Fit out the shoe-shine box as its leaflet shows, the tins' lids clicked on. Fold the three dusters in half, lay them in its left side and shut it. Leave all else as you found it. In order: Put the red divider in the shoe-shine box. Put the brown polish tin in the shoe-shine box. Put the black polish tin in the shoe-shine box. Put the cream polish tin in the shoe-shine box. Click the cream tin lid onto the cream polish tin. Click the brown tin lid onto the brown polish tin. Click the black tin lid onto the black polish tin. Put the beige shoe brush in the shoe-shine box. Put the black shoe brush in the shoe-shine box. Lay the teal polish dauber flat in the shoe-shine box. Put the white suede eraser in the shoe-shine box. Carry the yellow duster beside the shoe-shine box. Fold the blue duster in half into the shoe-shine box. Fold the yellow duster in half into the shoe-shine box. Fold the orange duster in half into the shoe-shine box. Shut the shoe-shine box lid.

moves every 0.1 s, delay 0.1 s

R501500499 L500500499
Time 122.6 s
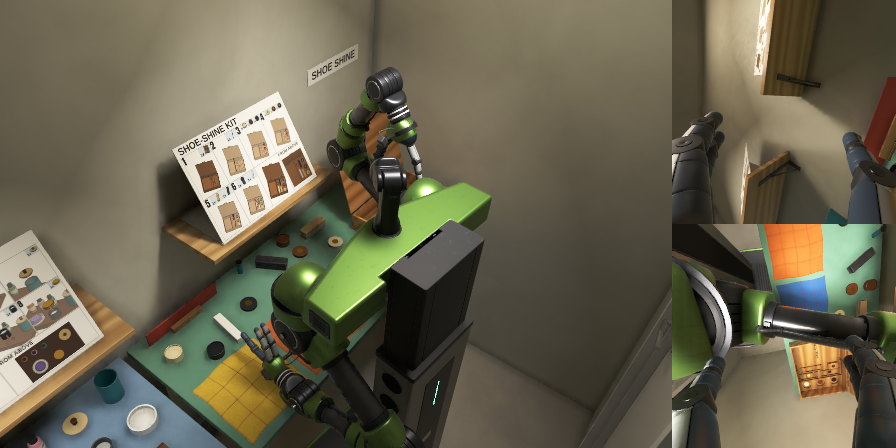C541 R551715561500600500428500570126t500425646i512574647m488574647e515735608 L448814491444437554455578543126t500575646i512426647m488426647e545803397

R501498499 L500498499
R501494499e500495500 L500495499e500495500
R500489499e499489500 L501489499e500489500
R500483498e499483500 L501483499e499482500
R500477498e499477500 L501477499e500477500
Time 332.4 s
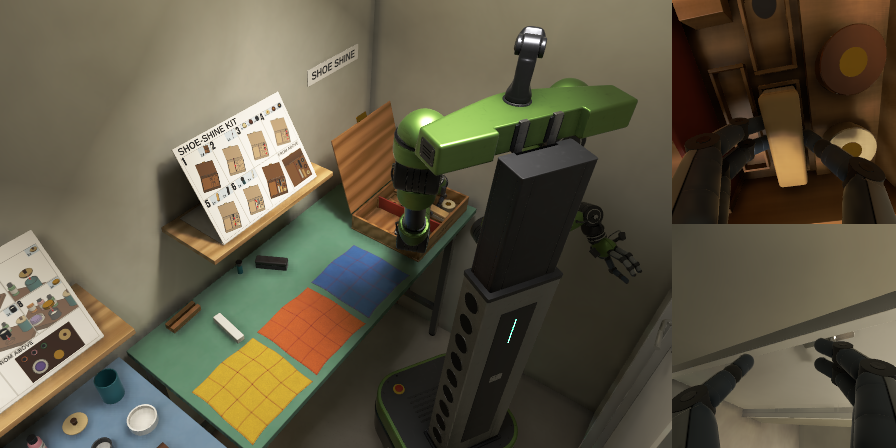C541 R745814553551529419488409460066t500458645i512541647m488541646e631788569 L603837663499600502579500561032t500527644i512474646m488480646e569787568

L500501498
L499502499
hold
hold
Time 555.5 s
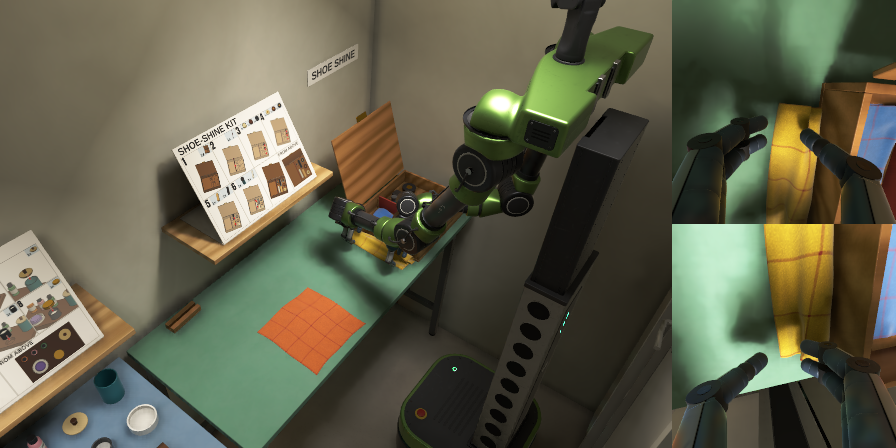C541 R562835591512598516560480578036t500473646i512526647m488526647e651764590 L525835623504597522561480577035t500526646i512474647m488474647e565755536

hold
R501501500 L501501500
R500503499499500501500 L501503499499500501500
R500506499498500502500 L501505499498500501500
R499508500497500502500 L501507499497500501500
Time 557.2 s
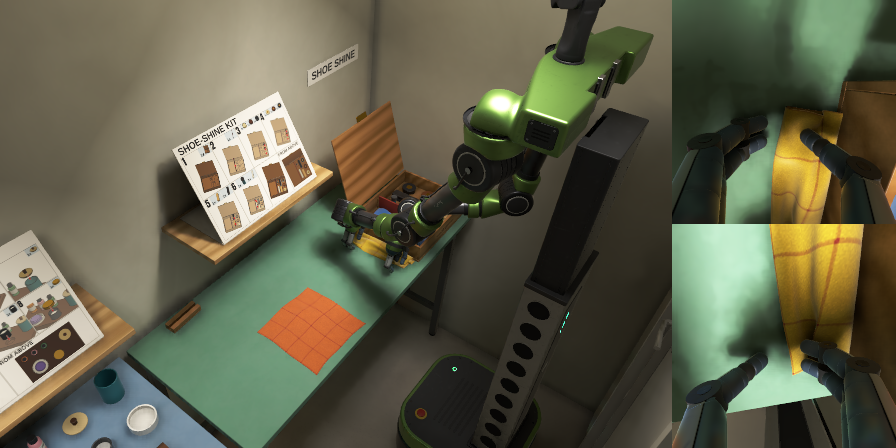C541 R561843592506599508561490579035t500474646i512526647m488526647e651764591 L525843622500599514561489578035t500526646i512474647m488474647e563752540

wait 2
R501500500501500499500
R501500499502500498500t500504500i500495500m500495500 Lt500495500i500504500m500504500
Rt500505500i500494500m500494500 L501500499t500494500i500505500m500505500
R501501499i500494500 Lt500494500i500505500m500505500
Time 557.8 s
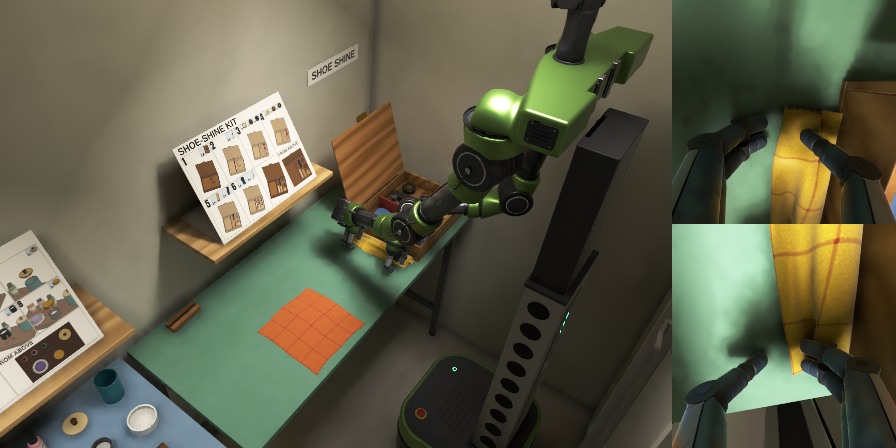C541 R561843592507599510561488579032t500474646i512524647m488524647e651764591 L525843622500599514561489578032t500524646i512476647m488476647e563752541

Rt500505500i500494500m500494500 Lt500494500i500505500m500505500
Rt500505500i500494500m500494500 Lt500494500i500505500m500505500
Rt500505500i500494500m500494500 Lt500494500i500505500m500505500
Rt500506500i500494500m500494500 L501499500t500494500i500505500m500505500
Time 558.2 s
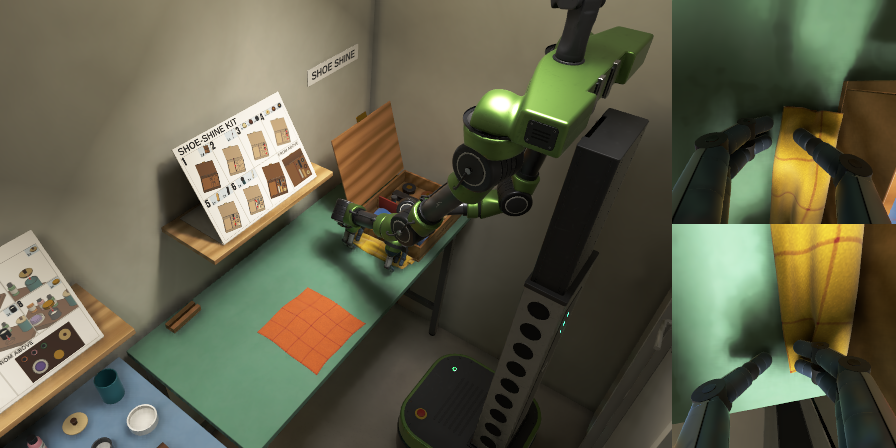C541 R561843591508599510561487578020t500480646i512517647m488517647e651764591 L525843622500599514561489578018t500517646i512482647m488481647e563752541

Rt500506500i500494500m500494500 Lt500494500i500505500m500505500
Rt500506500i500494500m500494500 Lt500494500i500505500m500505500
R501500500t500506500i500494500m500494500 Lt500494500i500505500m500505500
Rt500506500i500494500m500494500 Lt500494500i500505500m500505500
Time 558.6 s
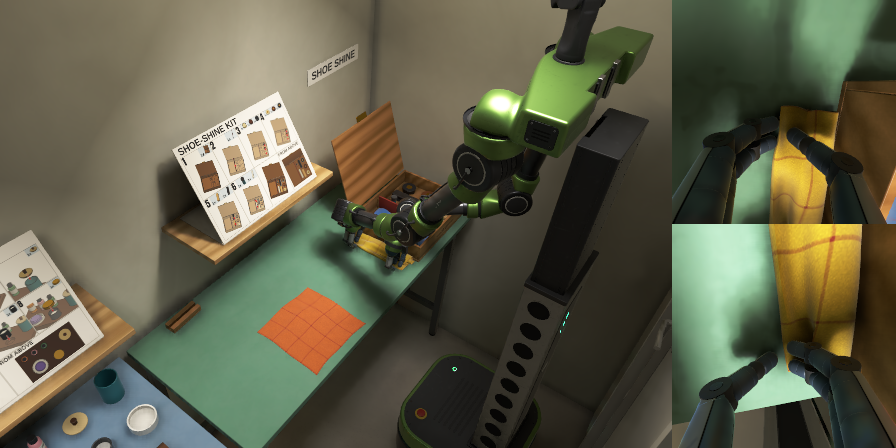C541 R561843591508599510561487578007t500486646i512510647m488510647e651764591 L525843622500599514561489578006t500510646i512487647m488487647e563752541

Rt500506500i500493500m500494500 Lt500494500i500505500m500505500
Rt500506499i500493499m500494499 Lt500494500i500505500m500506500
Rt500506500i500494499m500494499 Lt500495499i500506499m500506499
Rt500505500i500495499 Lt500497498i500507499m500507499
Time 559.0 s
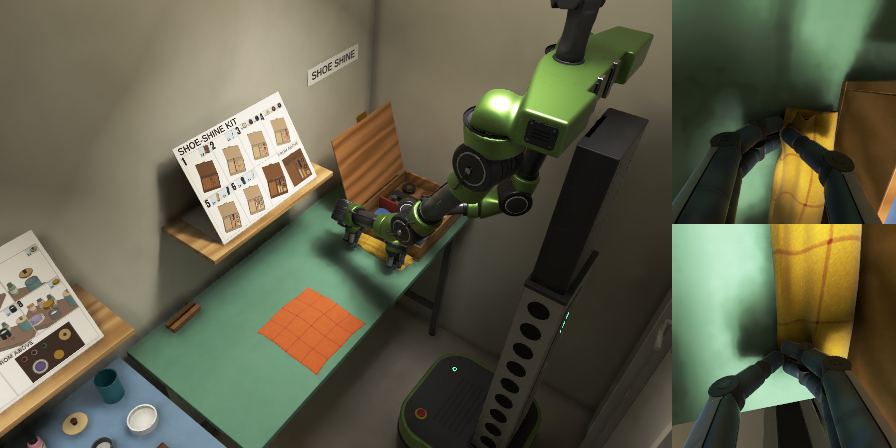C541 R561843592508599510561487578000t500493646i512504647m488504647e651764591 L525843622500599514561489578000t500506647i512491648m488490648e563752541

Rt500506500 Lt500497498i500508499m500508499
Rt500510495i500490496m500491496 Li500508499m500508499
Rt500520488i500482491m500483491 Lt500491496i500506497m500506497
Rt500526482i500476486m500477487 Lt500480490i500513493m500514493
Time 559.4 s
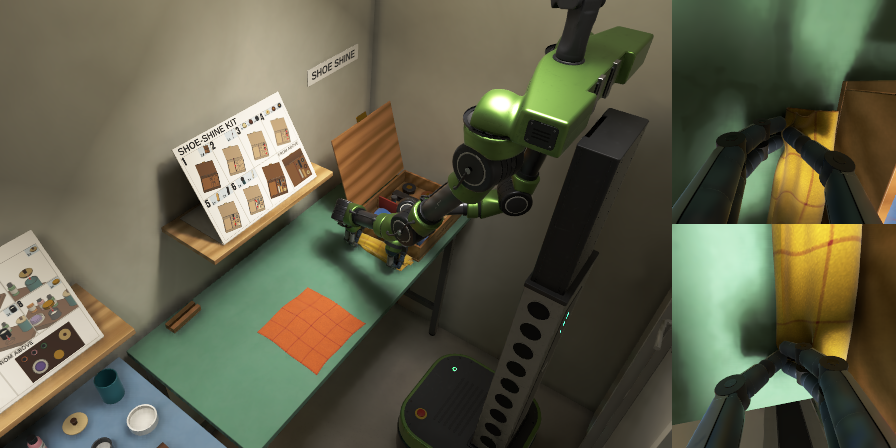C541 R561843592508599510561487578000t500496646i512503648m488502647e651764591 L525843622500599514561489578000t500508647i512494648m488493649e563752541

Ri500478487 Lt500471483i500520488m500521488
Rt500523485 Lt500469481i500523487m500523487
hold
Rt500521487m500481489
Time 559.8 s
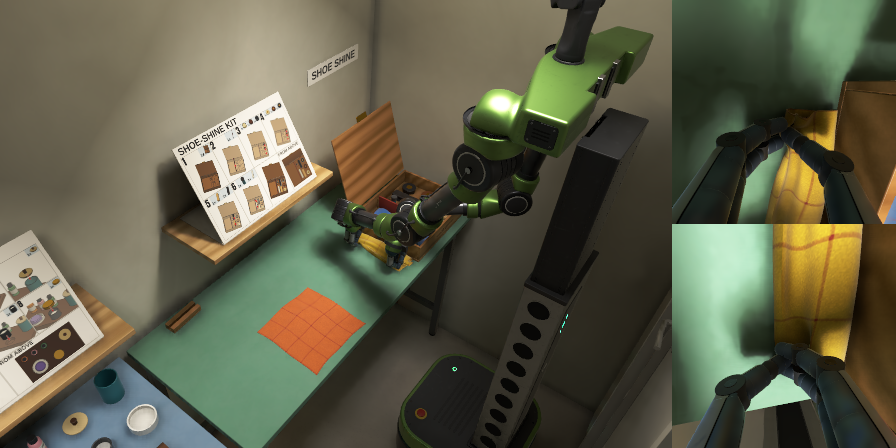C541 R561843592508599510561487578000t500500643i512499646m488499646e651764591 L525843622500599514561489578000t500505646i512496647m488493648e563752541

Lt500471482
Li500521489
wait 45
R499500497 L499499497
R498500495 L498499494
R495500491 L495499490
R494499488 L493499487
R492499486 L492499485
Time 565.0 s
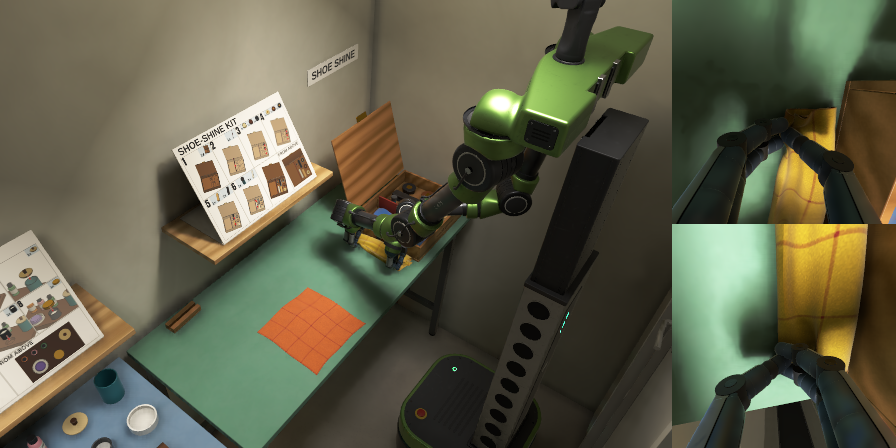C541 R560844590508599510561487578000t500500643i512499646m488499646e649764591 L524843621500599514561489578000t500505646i512496647m488493648e563753539

R492499485 L492499484
R492499486 L492500484
R493500485 L491500485
R493500486t500495502i500505501m500505501 L491499485
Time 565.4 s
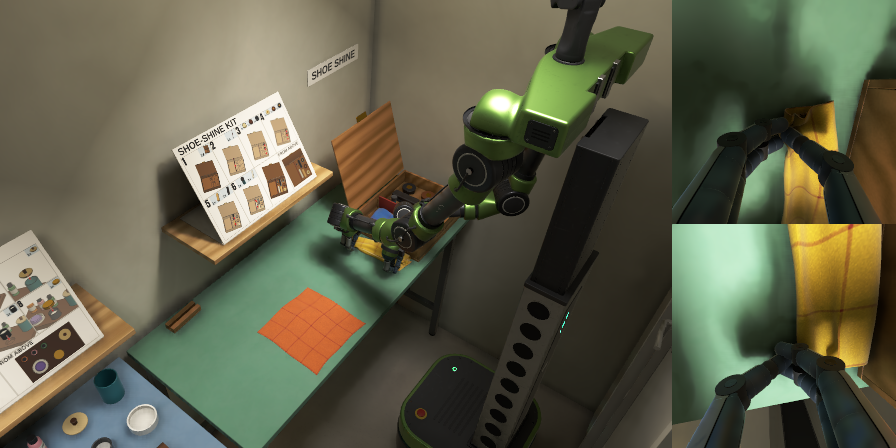C541 R557844585508599510561487578000t500500643i512499646m488499646e647763590 L521843615500599514561489578000t500505646i512496647m488493648e563754536

R492500486m500506501 L492499485
R492499486t500495502i500505501 L492499484
R492499486t500497501 L493499485
R494499488t500497500i500501500 L493499487
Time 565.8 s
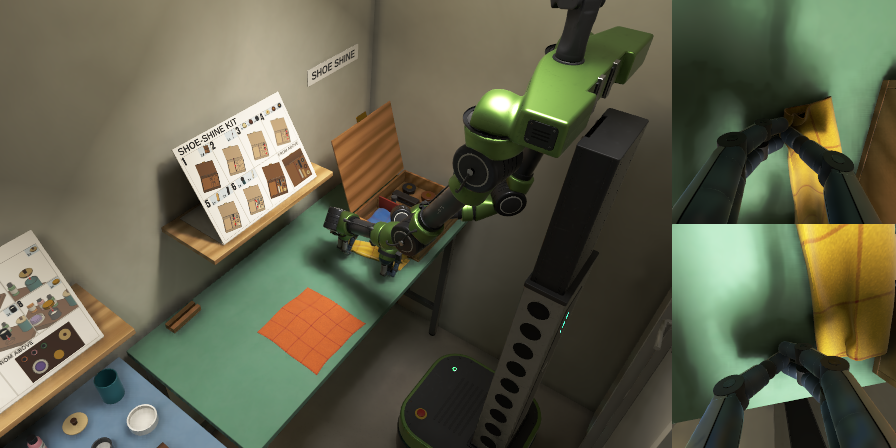C541 R554844580508599510561487578000t500497644i512503647m488503646e644763589 L518843610500599514561489578000t500505646i512496647m488493648e563755533

R495500491 L495499490
R497499495t500498500m500501500
Rt500499500i500500499m500500499
hold
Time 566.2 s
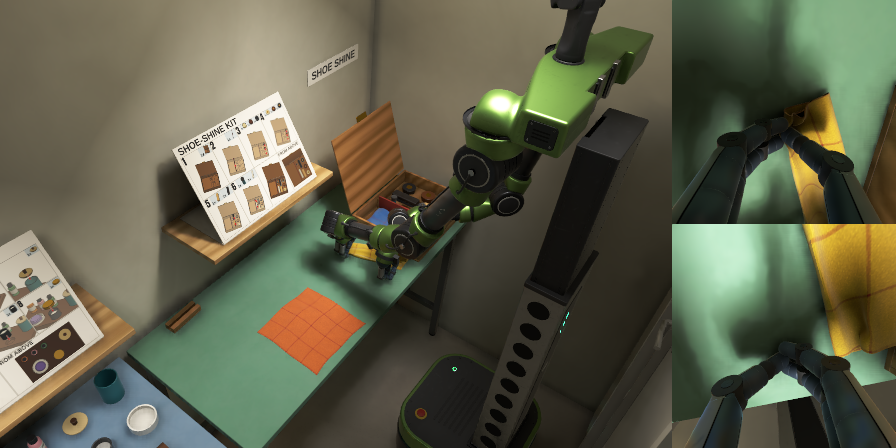C541 R552844577508599510561487578000t500497643i512503646m488503646e642763589 L516843607500599514561489578000t500505646i512496647m488493648e563755532

Rm500501500
hold
Ri500501500
hold
hold
hold
Rt500498501m500501501
hold
Rm500502500
Rt500498500
Ri500501500m500502500
hold
Rt500497501i500502501
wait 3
Rm500501501
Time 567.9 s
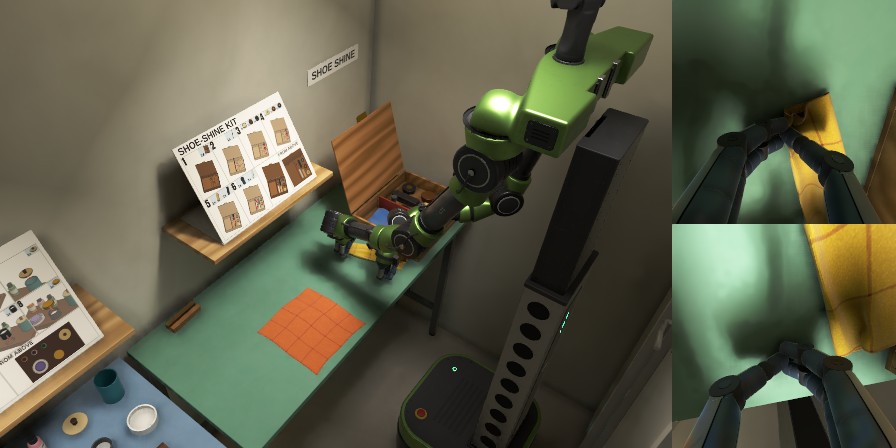C541 R552844577508599510561487578000t500494643i512505646m488505646e642763589 L516843607500599514561489578000t500505646i512496647m488493648e563755532

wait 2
Rt500507496i500494497m500494497
Rt500516491i500487493m500486493
R502497501t500520487i500483490m500482490
R502492502t500513493i500489494m500489494
R504487507501500500500t500505498i500495498m500495498
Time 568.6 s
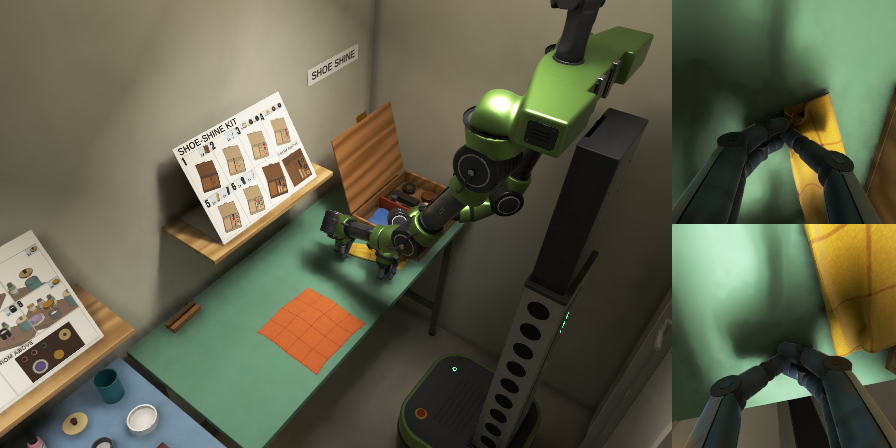C541 R552843578508599510561487578000t500500640i512502644m488501644e642763589 L516843607500599514561489578000t500505646i512496647m488493648e563755532

R505484512t500498502i500500501m500501501
R508485517501500499500t500495503i500503502m500503502
R509488520t500495502
R511491521
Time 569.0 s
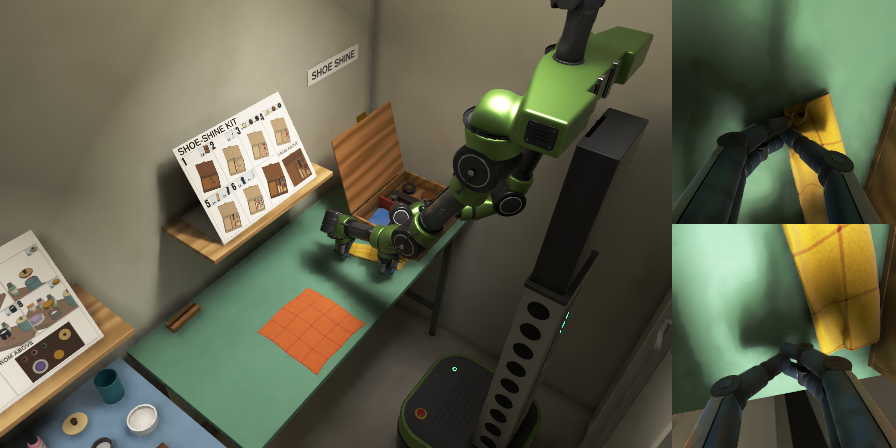C541 R554838582508599511561486578000t500497642i512504646m488504646e645763590 L516843607500599514561489578000t500505646i512496647m488493648e563755532

R512493522
R512494522
R513496523t500499500
R512501521t500506498i500495498m500496498
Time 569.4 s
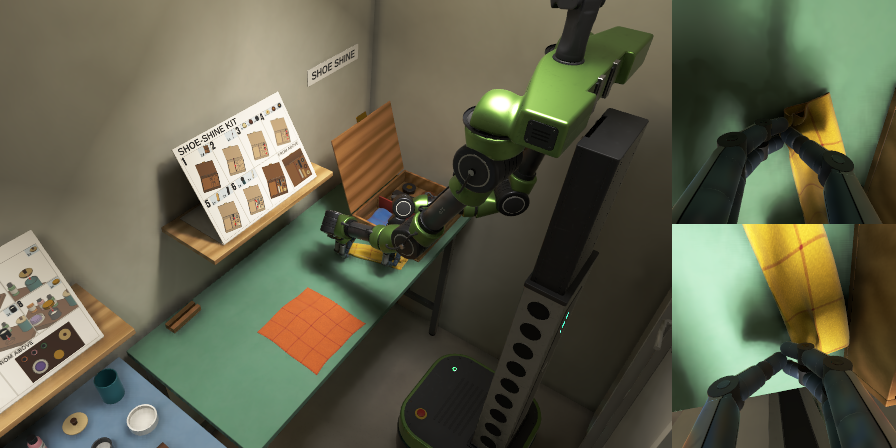C541 R557836589509599511561486578000t500494643i512505647m488505647e649764591 L516843607500599514561489578000t500505646i512496647m488493648e563755532

R511507520t500515492i500488494m500488494
R508513515t500520487i500482490m500483490
R506517509t500512492i500488494m500489494
R503517503t500504498i500495498m500495498
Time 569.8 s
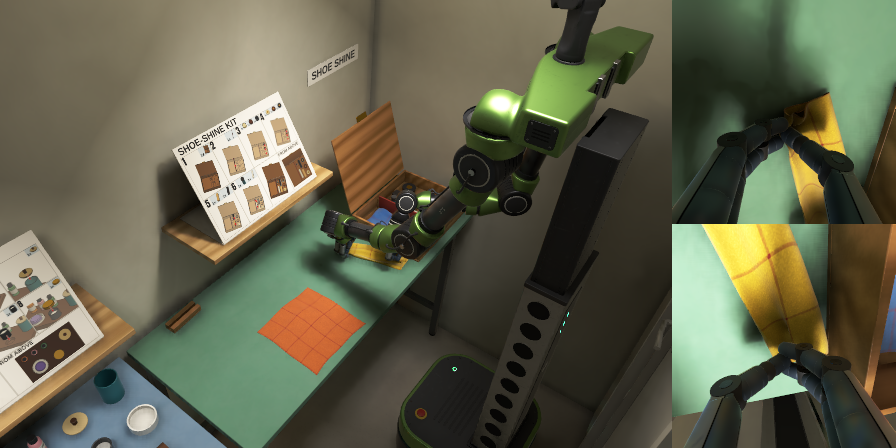C541 R561839596509599511561486578000t500500640i512501645m488501645e650764591 L516843607500599514561489578000t500505646i512496647m488493648e563755532

R501514500t500497502i500500501m500501501
R501509499t500504500i500493499m500493499
Rt500514493i500485493m500485493
Rt500521488i500479489m500479489
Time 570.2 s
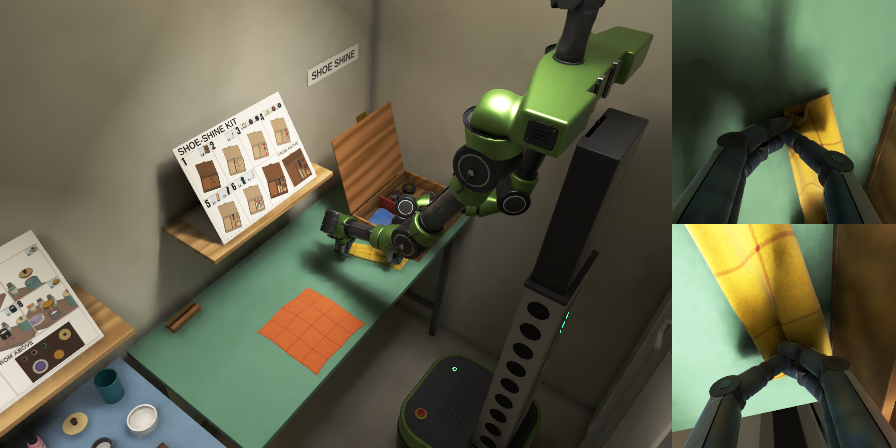C541 R561844596509599511561486578000t500498642i512502646m488502646e650764592 L516843607500599514561489578000t500505646i512496647m488493648e563755532

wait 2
Rt500519489
hold
Rm500481490
hold
Rt500520488i500481489
Rm500481489
Rt500520488
hold
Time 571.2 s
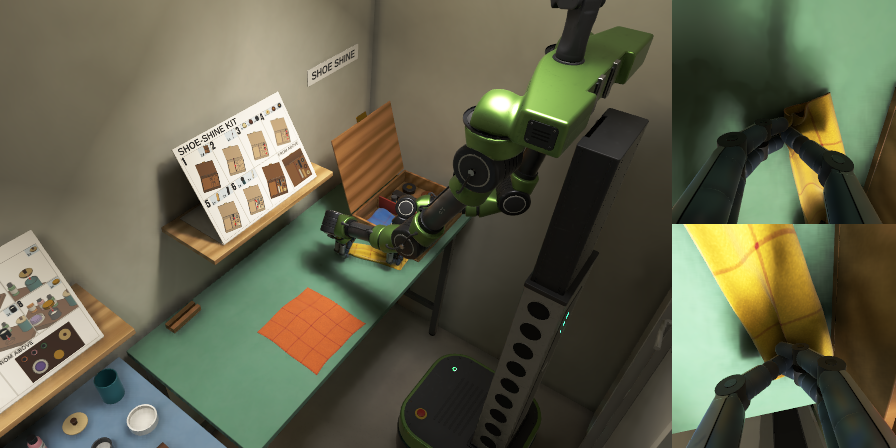C541 R561844596509599511561486578000t500501642i512500646m488500646e650764591 L516843607500599514561489578000t500505646i512496647m488493648e563755532

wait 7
R500501500
hold
hold
R501501500
hold
hold
R499501497 L500499499
R498501494 L500499498
R496501489 L499499497
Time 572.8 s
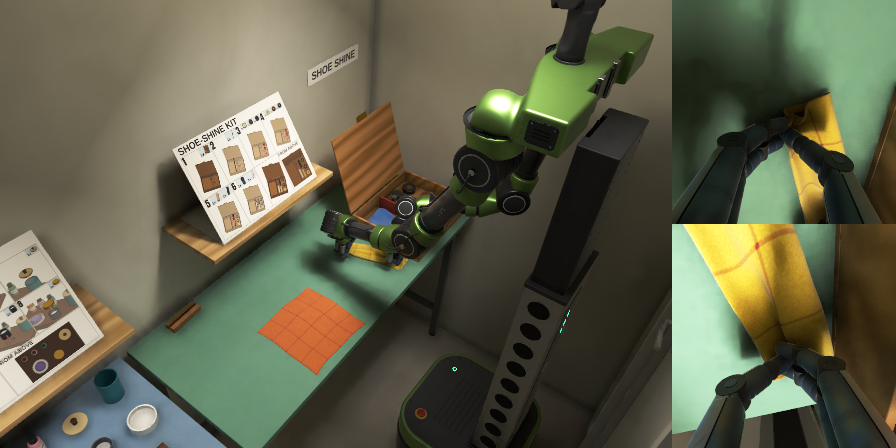C541 R560844596509599511561486578000t500501642i512500646m488500646e649764592 L516843607500599514561489578000t500505646i512496647m488493648e563755532

R495501486 L499500495
R494501484t500519488 L499500495
R493501483 L499499494
R493501482 L499499495
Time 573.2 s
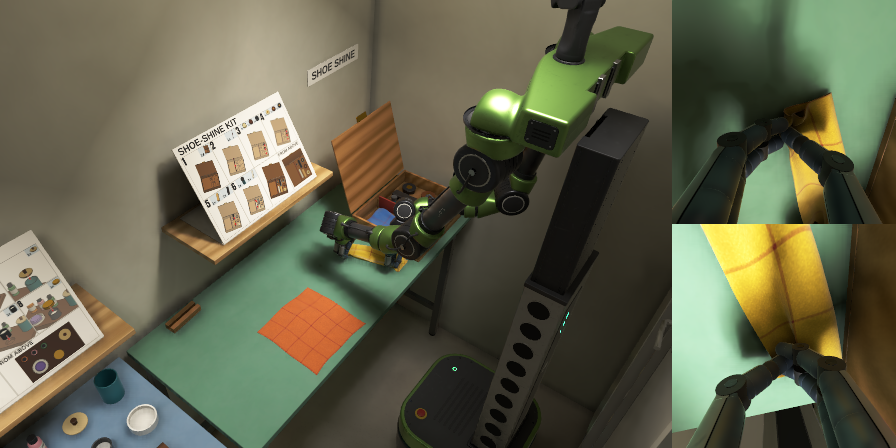C541 R558844591509599511560485578000t500501642i512500646m488500646e647764591 L515843606500599514561489578000t500505646i512496647m488493648e563756531

R493501482 L499499495
R493501482 L499500495
R493501483 L499499495
R493501482 L499499495
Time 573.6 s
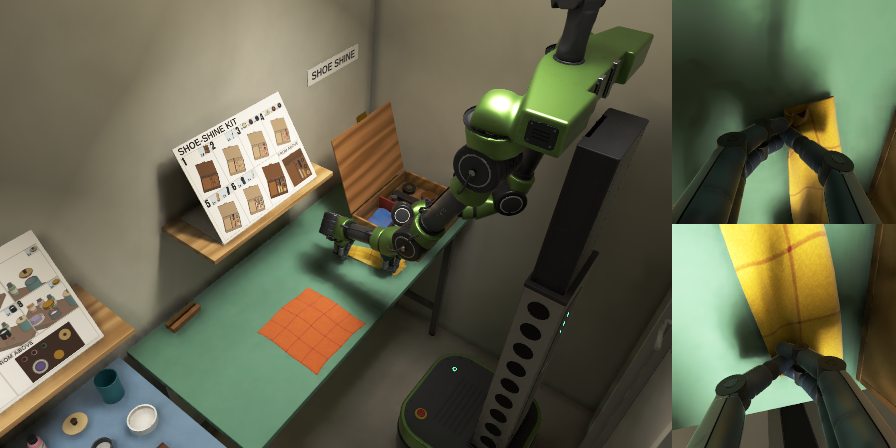C541 R556844586509599511560485578000t500501642i512500646m488500646e645763590 L515843604500599514561489578000t500505646i512496647m488493648e564756530

R494501483 L499499495
R494501482 L499499495
R494501483 L499499495
R493501482 L499499495
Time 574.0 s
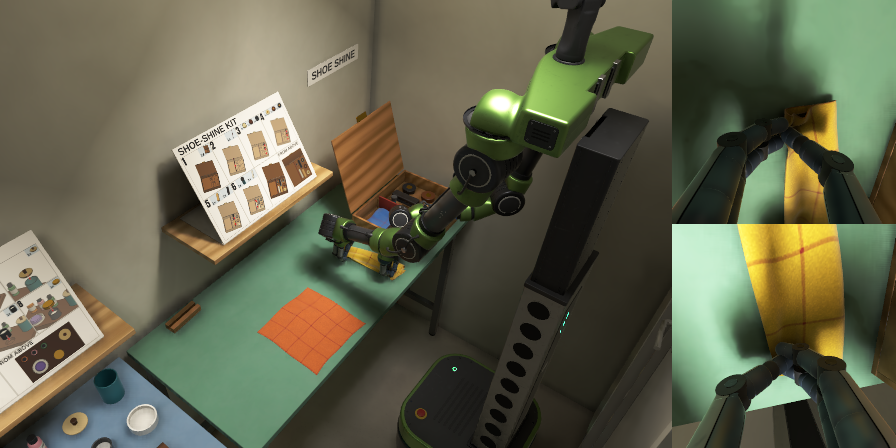C541 R553844580509599512560485578000t500501642i512500646m488500646e643763589 L514843603500599514561489578000t500505646i512496647m488493648e564756529

R493501483 L499499495
R494501485
R496501488 L500500497
R498501492
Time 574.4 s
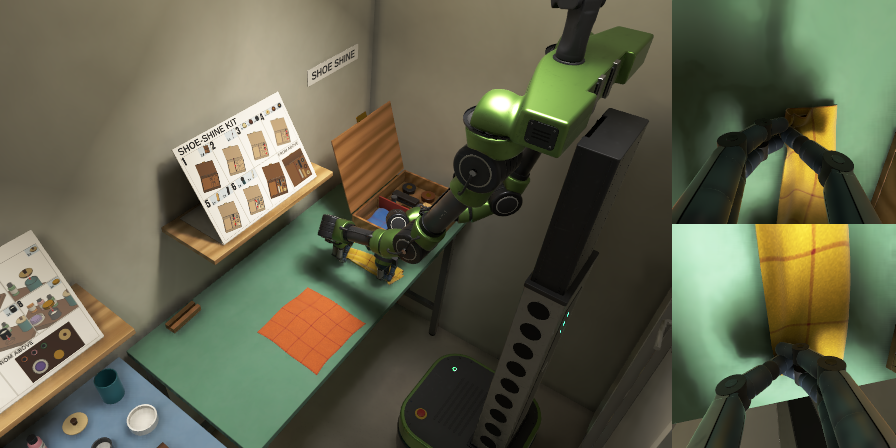C541 R551844575509599512560485578000t500501642i512500646m488500646e640762588 L514843601500599514561489578000t500505646i512496647m488493648e564757528

hold
hold
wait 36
R501500499 L500498499t500472482i500520489m500523488
R500498498i500481489 L500497499t500480488i500513493m500516492
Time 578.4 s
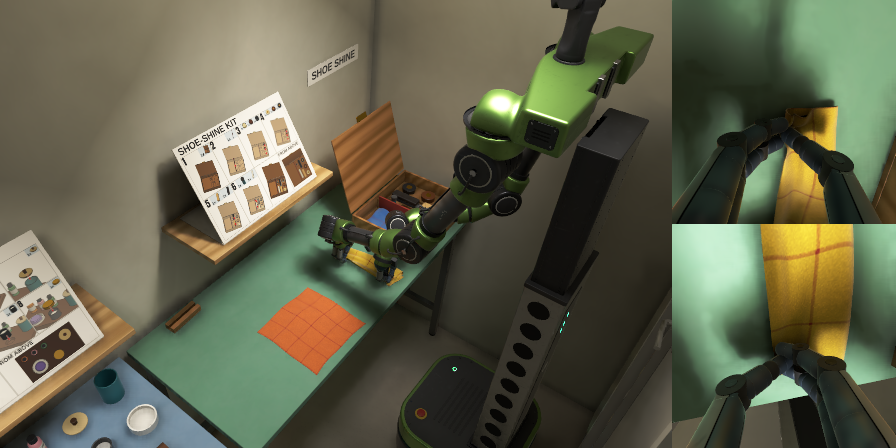C541 R551844575509599511561486578000t500501642i512500646m488500646e640762588 L514843601500599514561489578000t500505646i512496647m488493648e564757528

R500496498t500511493i500489493m500488493 Lt500498496i500499498m500502497
R500495498t500495500i500504498m500503498 Lt500510499i500489500m500492499
R501495499t500484503i500514500m500514500 Lt500512499i500487500m500490499
Rt500484504i500513501m500514501 Lt500513501i500488501m500490501
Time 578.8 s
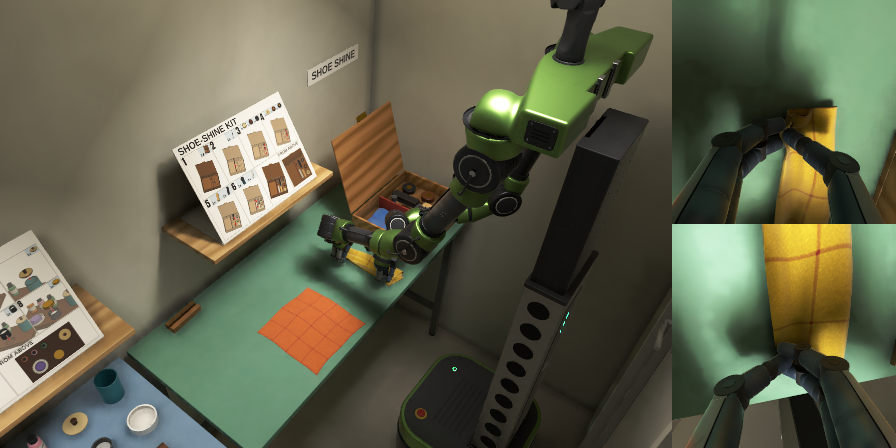C541 R550843574509599511561486578000t500499641i512504645m488504645e640762588 L513843601500599514561489578007t500512645i512489646m488488646e564757528

Lt500506500i500495500m500495500
Lt500501500i500499500m500499500
Rm500502500 Lt500499500i500501500
Rt500499500
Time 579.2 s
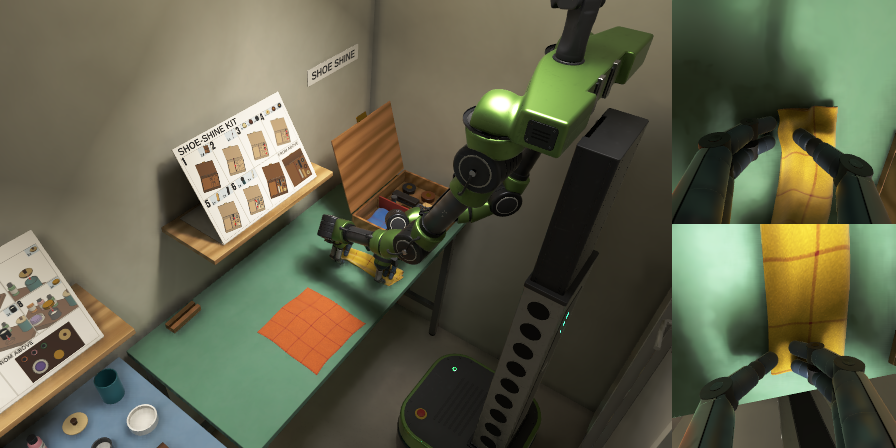C541 R551842574509599511561486578013t500484646i512514647m488515647e640762588 L513843601500599514561489578017t500517645i512484646m488484646e564757528

Ri500501500
R501498500t500498500i500502500m500502500 L502497500t500501500i500499500m500499500
R501495501i500502500 L502494500
R501491501t500495500i500505500m500505500 L502489500t500505500i500495500m500495500
R501487501 L502485500
R503485502499500501500t500493500i500507500m500507500 L503484502499500501500t500508500i500492500m500492500
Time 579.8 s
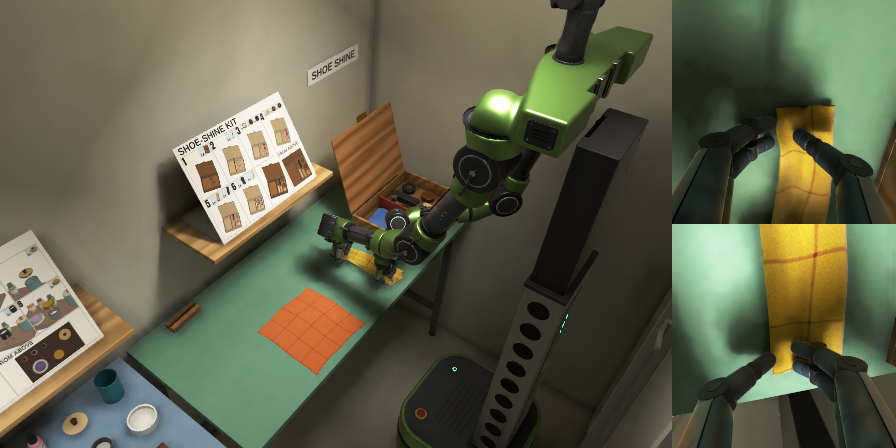C541 R551841575509599511561486578020t500481646i512518647m488518647e641762588 L514841601500599514561489578022t500520645i512481646m488481646e566757527

R505486504498500501500t500493500i500507500m500507500 L506485506498500501500i500493500m500493500
R508488507497500503500t500494500i500507500m500507500 L509487510496500502500t500507500i500493500m500493500
R511490509495500504500t500494500i500507500m500507500 L511490513495499502500t500505500i500494500m500494500
R512492510494501505500t500494500i500506500m500506500 L511493515495499503500t500506500i500494500m500494500
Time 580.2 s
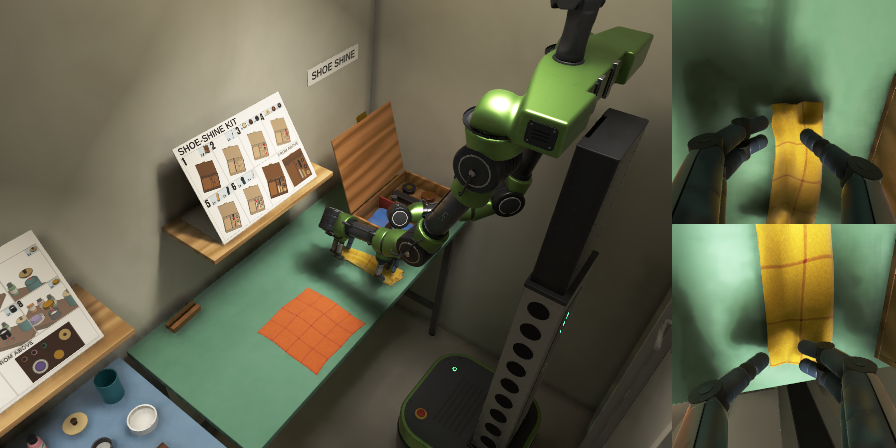C541 R552836576507599509561489579035t500473646i512525647m488526647e645763589 L515836603499599511561492579038t500528645i512473646m488473646e567758528

R512495510494500505500t500494500i500506500m500505500 L510495515495500502500
R511496509495500504500t500495500i500505500m500505500 L509496512496500502500t500504500i500496500m500496500
R509498506496500503500m500503500 L507497509496500502500
R506498504497500502500 L505498506
